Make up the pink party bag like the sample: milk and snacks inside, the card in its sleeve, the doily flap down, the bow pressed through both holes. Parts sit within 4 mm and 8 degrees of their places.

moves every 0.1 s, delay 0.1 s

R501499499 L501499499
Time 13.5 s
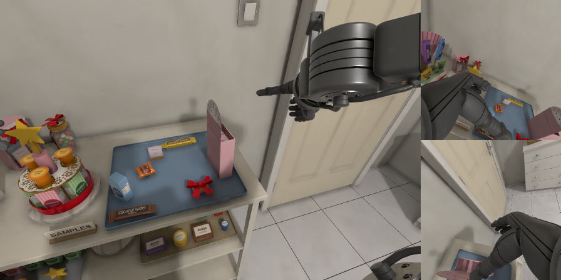C537 R536551347450550571586542531081t513490603i518589604m503590605r489590602l476588586e593500265 L425543306566550556571483432081t513510603i518411604m503411605r489410602l476412586e372549209 E473538

R501497499 L501497499
R501492499e500492501 L500492499e500493500
R500484499e499484501 L500484499e500485500
R500476499e499477500 L500476499e500477500
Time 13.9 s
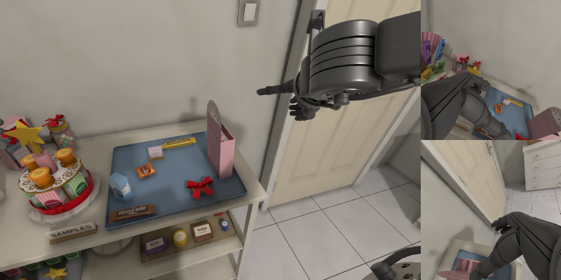C537 R536550347450551570586542531081t513490603i518589604m503590605r489590602l476588586e593500265 L425543306566549556571483432081t513510603i518411604m503411605r489410602l476412586e372549209 E473538

R500470499e500475498 L501470499e500474502
R501470499e500475499 L501470499e500473502
R501472499e500475500 L501472499e500474501
R501474499e500475501 L501474499e500475500
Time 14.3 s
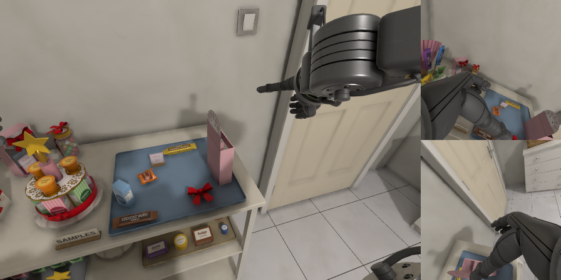C537 R536549347450551570586542531081t513490603i518589604m503590605r489590602l476588586e593500264 L425541306566549556571483432081t513510603i518411604m503411605r489410602l476412586e373548210 E473538

R501475499e500475501 L501475499e500475500
R500474499e500474500 L500474499e500475500
R500475499e500474501 L500475499e500475500
R500474499e500474501 L500474499e500475500
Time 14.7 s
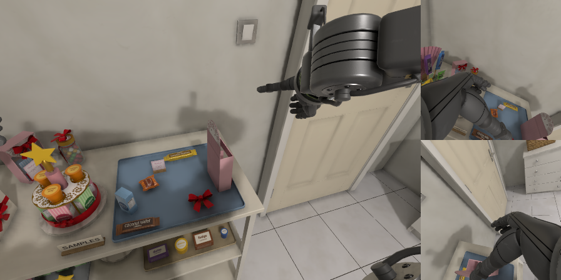C537 R536549347450551570586542531081t513490603i518589604m503590605r489590602l476588586e593500264 L425541306566549556571483432081t513510603i518411604m503411605r489410602l476412586e373548210 E473538

R501475499e500474501 L501475499e500475500
R501476499e500474501 L501475499e500475500
R501480499e500474502 L501480499e500476498
R501487499e499481503 L501487498e500483498
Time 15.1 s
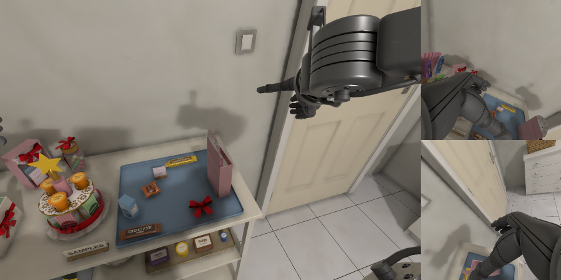C537 R536549347450551570586542531081t513490603i518589604m503590605r489590602l476588586e593500264 L425542306566549556571483432081t513510603i518411604m503411605r489410602l476412586e373548210 E473538

hold
hold
L500498499
hold
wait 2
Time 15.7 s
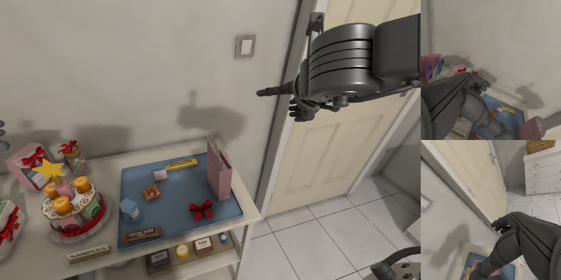C537 R536551347450551570586542531081t513490603i518589604m503590605r489590602l476588586e593500265 L425543306566549556571483432081t513510603i518411604m503411605r489410602l476412586e373549209 E473538

B502497500
B506488500
B512476500
R504501503 B519465500
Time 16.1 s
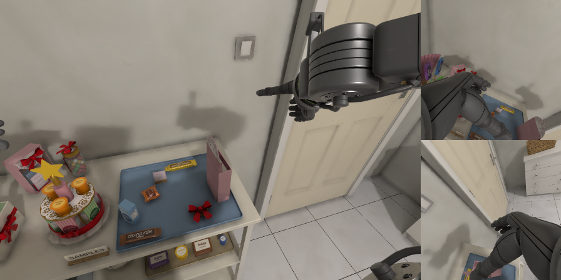C536 R536550348451550571586541531081t513490603i518589604m503590605r489590602l476588586e595500267 L426543307566549557571483432081t513510603i518411604m503411605r489410602l476412586e374549212 E473538

B524456500
B527449500
B529445499
R500499498 B530444499
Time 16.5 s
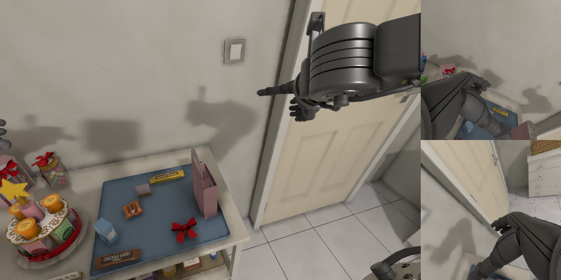C537 R536551347450551570586542531081t513490603i518589604m503590605r489590602l476588586e593500265 L425543306566550556571483432081t513510603i518411604m503411605r489410602l476412586e372549209 E473538

B529446500
B527450500
B524456500
B520464500
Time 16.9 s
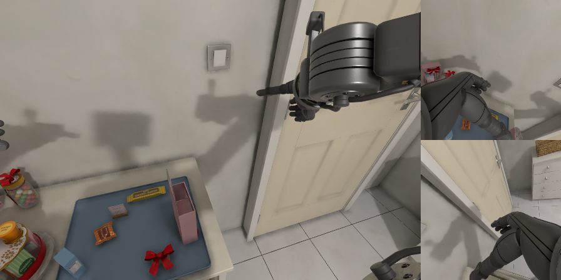C537 R536551347450551570586542531081t513490603i518589604m503590605r489590602l476588586e592500264 L425543306566550556571483432081t513510603i518411604m503411605r489410602l476412586e372549208 E473538

B514474500
B507486500
hold
hold
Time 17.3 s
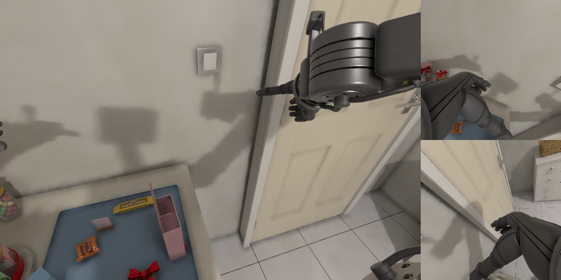C537 R535551346450551570585542531081t513490603i518589604m503590605r489590602l476588586e592499263 L425543305566550556571483432081t513510603i518411604m503411605r489410602l476412586e371549207 E473538

hold
hold
hold
hold
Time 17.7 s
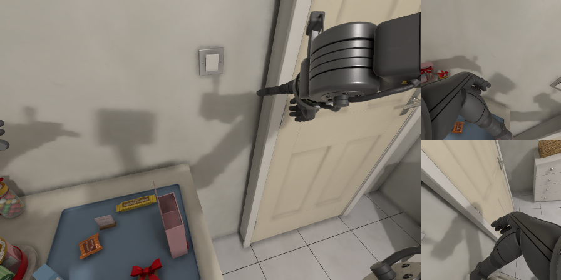C537 R536551347450551570586542531081t513490603i518589604m503590605r489590602l476588586e593500265 L425543306566549556571483432081t513510603i518411604m503411605r489410602l476412586e373549210 E473538

hold
hold
hold
hold
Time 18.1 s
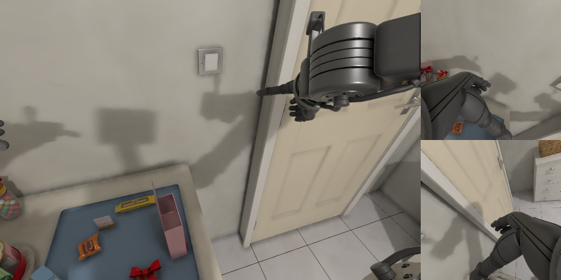C537 R536550347450550571586542531081t513490603i518589604m503590605r489590602l476588586e593500265 L425543306566549556571483432081t513510603i518411604m503411605r489410602l476412586e373549209 E473538

hold
hold
E502501
E519511
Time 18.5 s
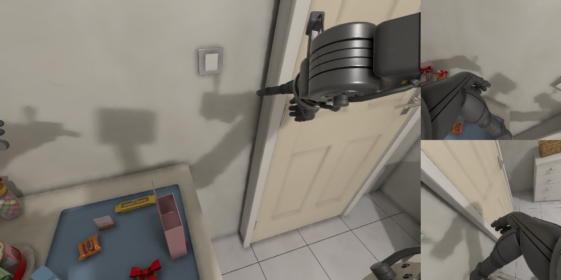C537 R536551347450551571586542531081t513490603i518589604m503590605r489590602l476588586e593500264 L425543306566550556571483432081t513510603i518411604m503411605r489410602l476412586e372549209 E474538

E548529
E579548
E597560
E595559
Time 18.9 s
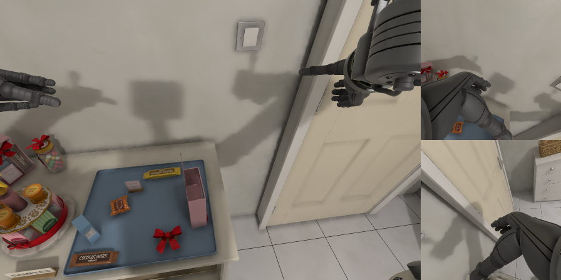C546 R566547335470551581591542507081t513490603i518589604m503590605r489590602l476588586e600496240 L449540324579549537551483415081t513510603i518411604m503411605r489410602l476412586e372545244 E489547

E572545
hold
hold
hold
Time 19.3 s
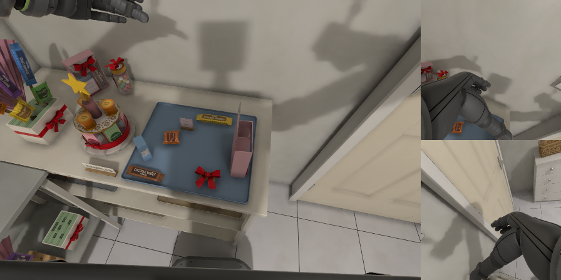C555 R589544317491551586590542485081t513490603i518589604m503590605r489590602l476588586e599493217 L473536335585549517529483406081t513510603i518411604m503411605r489410602l476412586e380542276 E503556

hold
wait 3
L501500499501501501500
L508501498504504505500
L521505497509510513500
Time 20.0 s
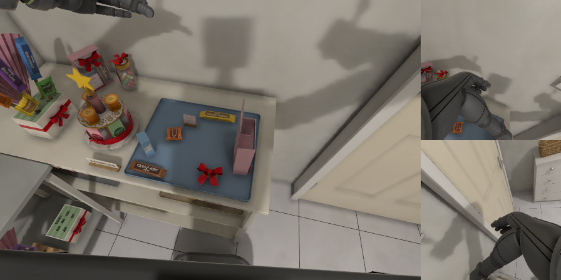C555 R590544317491551586590542485081t513490603i518589604m503590605r489590602l476588586e599493217 L474537335585550516528484405081t513510603i518411604m503411605r489410602l476412586e380542277 E503556

L538509495517517523500e521489529
L553514493525525533500e532484539
L566519488534532542500e543476544
L575522482541537549500e556472548
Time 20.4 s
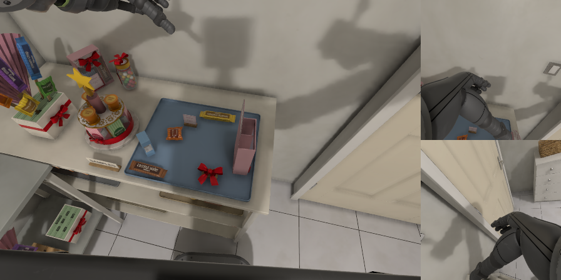C555 R590544317491551586590541484081t513490603i518589604m503590605r489590602l476588586e600493217 L487541334570570512507510401081t513510603i518411604m503410605r489410602l476412586e390537289 E503556

L579525476548541554500e567467546
L579526470553543557500e576466541
L576527466557544558500
L570526463558543556500
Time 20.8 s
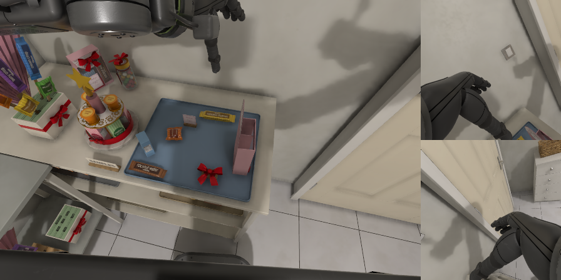C555 R590544317492551586590542484081t513490603i518589604m503590605r489590602l476588586e599493216 L512550327527589536443545431081t513510603i518411604m503410605r489410602l476412586e415525304 E503556

L561525462556541551500e579471513
L551523464552536544500e572476505
L539519467544530536500e560482500
L528515474534523526500e546487497
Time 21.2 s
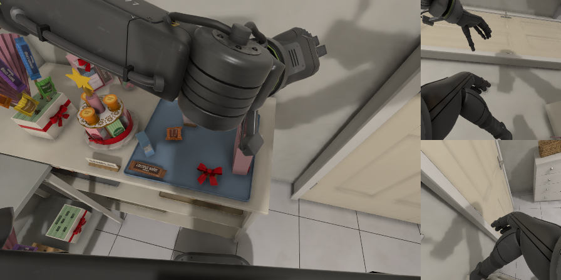C555 R590544317491551586590542484081t513490603i518589604m503590605r489590602l476588586e599493217 L532558316508558581402521495081t513510603i518411604m503410605r489410602l476412586e441515307 E503556

L517509482522515517500e529493497
L508505490511508508500e515497498
L502501496504503503500
hold
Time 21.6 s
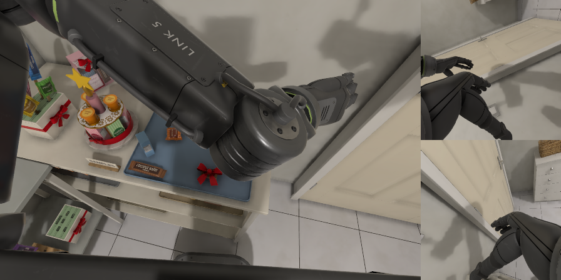C555 R590544317491551586590542485081t513490603i518589604m503590605r489590602l476588586e599493217 L539561311513538592401500514081t513510603i518411604m503410605r489410602l476412586e448514306 E503556

L498499499
hold
L498502499t500498501i500502501m500502500r500502500l500501501
L493517500498504497500t500496501i500505501m500505500r500505500l500503502
L487535500496508494500t500496501m500505500r500505500
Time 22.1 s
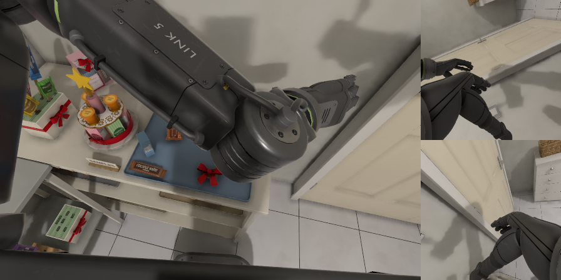C555 R590544317491551586590542485081t513490603i518589604m503590605r489590602l476588586e599493217 L539561311514538592401500515081t513509604i518412605m503412605r489411602l476413586e448515306 E503556

L481550500495510492500t500494500i500505500m500505500r500505500l500503502
L480555500496510491500t500497500i500501500m500501500r500504500l500504502e472558518
L480557499497507492500t500490501i500505501m500502500r500503500e475559514
L482558498499503494500t500499500i500502500m500502500l500501500e483559510
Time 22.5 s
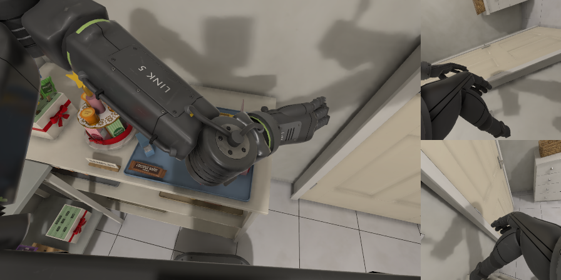C555 R590544317491551586590542485081t513490603i518589604m503590605r489590602l476588586e599493216 L534578311527540587404510526073t513503604i518418605m503416605r490418602l476417589e438534313 E503556

L483557498500499496500t500493501i500503500l500501500e490557506
L483557499501496498500t500503499i500499499m500502500e490559502
L483557499502494502500i500499500l501502501e489567497
L483557499503493506500e485574490
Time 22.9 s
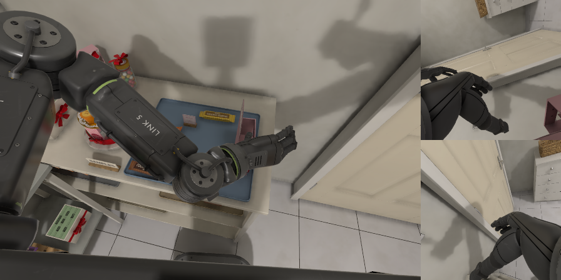C555 R590544317491551586590542485081t513490603i518589604m503590605r489590602l476588586e599493216 L528598311528539588404515524067t513499605i518420605m503419605r490418602l476419589e434555314 E503556

L483557499504492509500e484574484
L484555499504492511500l500499500e485568479
L488540498503495509500e490547483
Le495523490
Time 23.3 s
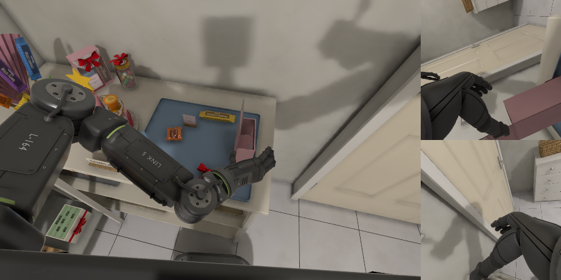C555 R590544317491551586590542485081t513490603i518589604m503590605r489590602l476588586e599493216 L522618311516537591401504516070t513502604i518420606m503419605r490419602l477419589e430578308 E503556

L497505499500499502500
L499500500
hold
L500500500t500498501i500501500m500502500r500502500l500501501
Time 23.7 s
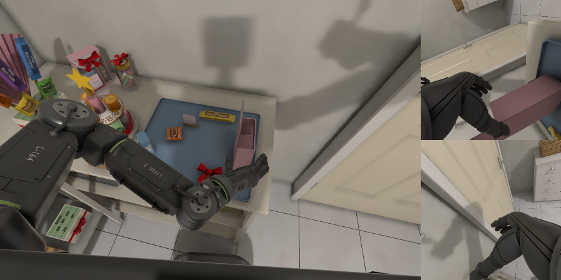C555 R590544317491551586590542485081t513490603i518589604m503590605r489590602l476588586e599493217 L521621311514537592401500515070t513502604i518420606m503419605r490419602l477419589e429580308 E503556

L500504507t500494501m500501500
L501509516t500498500m500501500
L501512522t500497500m500501500r500501500
L501512523t500502500i500501500
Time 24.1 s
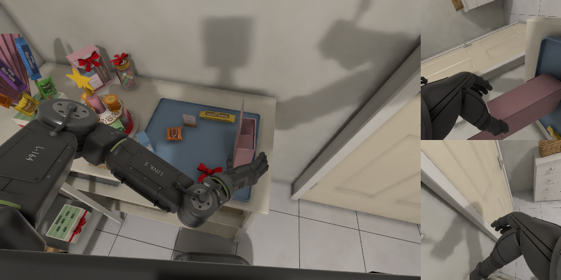C555 R590544317491551586590542485081t513490603i518589604m503590605r489590602l476588586e599493217 L522623315514537592401500514065t513499605i518421606m503421605r490420602l477420590e428580308 E503556

L502511521
L502509519
L501506513
hold
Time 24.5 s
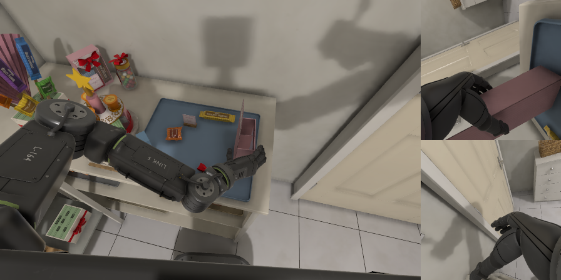C555 R590544317491551586590542485081t513490603i518589604m503590605r489590602l476588586e599493216 L523626322514538592401500514066t513500605i518421606m503421605r490421602l477420590e428580307 E503556

hold
Lt500499500i500501500m500502500r500502500l500507502
Lt500496500i500504500m500505500r500505500l500510502
Lm500505500r500505500
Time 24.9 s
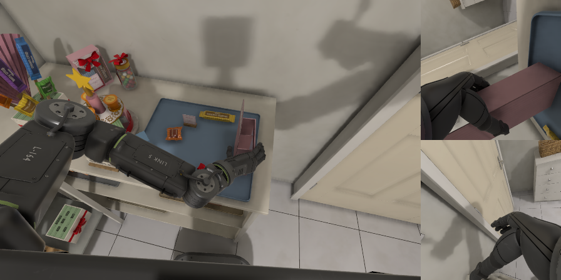C555 R590544317491551586590542485081t513490603i518589604m503590605r489590602l476588586e599493216 L523627323514538592401500514065t513500605i518422606m503422605r490422602l477424591e428580307 E503556

Lt500496500i500504500m500505500r500505500l500505500
Lt500496500i500504500m500505500r500505500l500505500
Li500504500m500505500r500505500l500505500
Lt500496500i500504500m500505500r500505500l500505500
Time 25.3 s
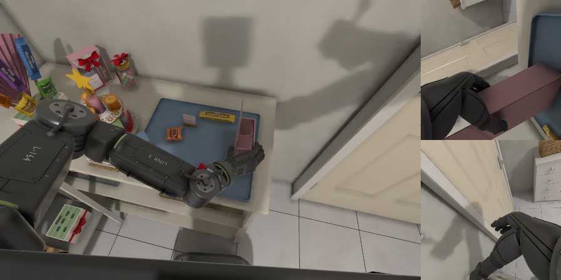C555 R590544317491551586590542485081t513490603i518589604m503590605r489590602l476588586e599493216 L523627323514538592401500514054t513495605i517428606m504429605r490429602l477433592e428580307 E503556

Lt500496500i500504500m500505500r500505500l500505500
Lt500501500i500504500m500505500r500505500l499500500
Li500504500m500505500r500505500l500499500
Li500505500m500502500r500505500
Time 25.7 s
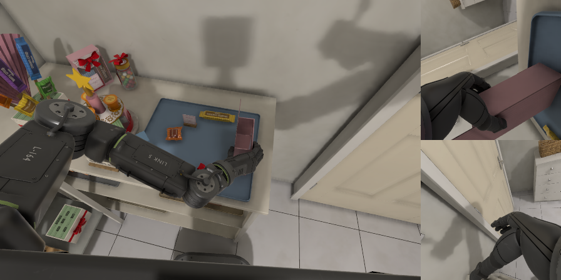C555 R590544317491551586590542485081t513490603i518589604m503590605r489590602l476588586e599493216 L523627323514538592401500515048t513494605i517433606m504435605r490435602l476436592e428580307 E503556

Li500505500m500499500r500505500
Li500506500r499500500
Li500506500r500499500
Lt500494500i500503499m500502499r500501500
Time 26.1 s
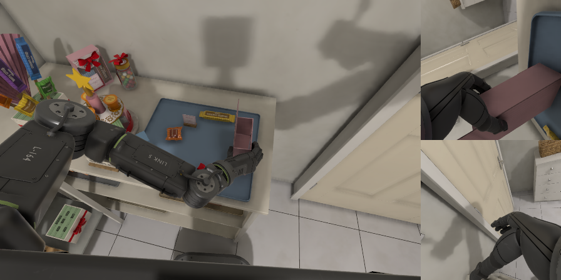C555 R590544317491551586590542485081t513490603i518589604m503590605r489590602l476588586e599493216 L523627323514538592401500515047t513496605i517438606m504435605r489438602l477435592e428580307 E503556

Lt500486499i500505498m500505499l500501500
Lt501479498i500509498m500506499r500503499
hold
Lt501481498i500512498m500506499l500501500
